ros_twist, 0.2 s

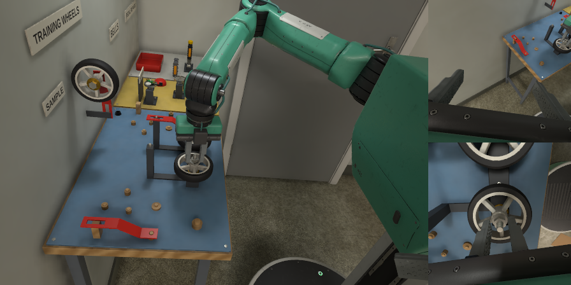R 520 -186 914, 1 1 -100, -99 -14 -1, 26. L 378 317 1208, 71 -39 -59, -59 -79 -18, 110. Base. Camera 552 392 1413, -11 -79 -61, -99 4 13

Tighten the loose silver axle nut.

right_twist: {linear: {x: -0.002, y: 0.000, z: -0.002}, angular: {x: -0.02, y: -0.01, z: 1.49}}
right_gripper: {position: 0.026}
left_twist: {linear: {x: 0.000, y: 0.000, z: 0.000}, angular: {x: 0.00, y: 0.00, z: 0.00}}
left_gripper: {position: 0.110}
cmd_vel: {linear: {x: 0.000, y: 0.000}, angular: {z: 0.00}}
